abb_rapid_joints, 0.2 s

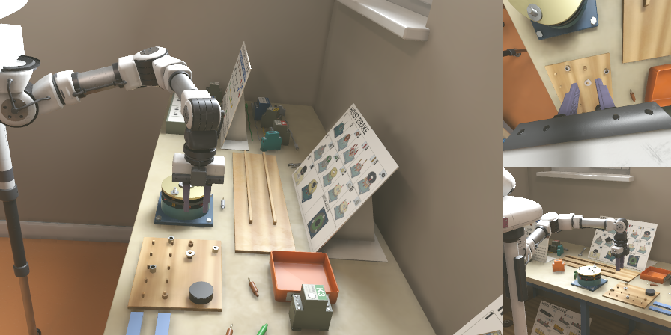R joints -16 107 91 91 73 89 15, 708 -278 123, 0 0 -100, 100 1 0, 31. Torso joints 607. Base. Camera 692 -1167 684, 13 88 -45, 99 -9 11
MoveAbsJ [-15.7,107.1,91.0,90.5,72.7,89.2,15.0], vmax, fine, tool0;
g_MoveTo 31.1;
Set_torso [607.0];
Set_base [0.0,0.0,0.0];

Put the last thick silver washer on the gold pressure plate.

MoveAbsJ [-11.0,104.4,94.2,89.1,75.3,86.2,12.1], vmax, fine, tool0;
Set_base [0.0,0.1,0.0];
